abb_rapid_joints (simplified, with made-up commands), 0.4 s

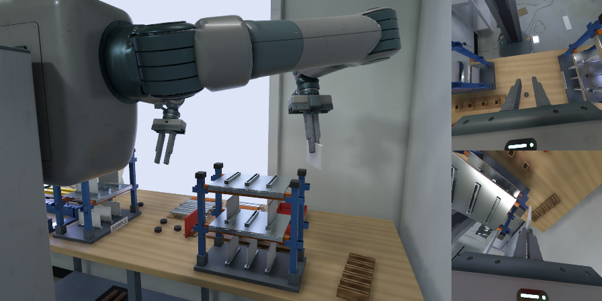R joints 105 51 -109 88 -79 102 6, 584 -430 1191, -29 -17 -94, 48 -88 1, 4. L joints 92 21 -105 71 -65 95 48, 617 139 1109, -43 0 -90, -1 100 1, 30. Torso joints 890. Base. Camera -373 -507 1342, 92 35 -17, 36 -93 0
T_ROB_R: MoveAbsJ [105.0,50.7,-108.8,87.7,-78.8,102.5,6.5], v10, fine, tool0;
T_ROB_R: g_MoveTo 3.7;
T_ROB_L: MoveAbsJ [92.4,21.5,-104.6,71.5,-64.8,94.6,48.2], v10, fine, tool0;
T_ROB_L: g_MoveTo 29.5;
Set_torso [890.0];
Set_base [0.0,0.0,0.0];

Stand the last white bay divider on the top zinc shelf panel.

T_ROB_R: MoveAbsJ [106.3,46.3,-107.4,100.2,-65.4,96.0,47.8], v400, fine, tool0;
T_ROB_R: g_MoveTo 0.2;
T_ROB_L: MoveAbsJ [92.5,21.5,-104.6,71.5,-64.7,94.7,48.3], v10, fine, tool0;
Set_torso [887.9];
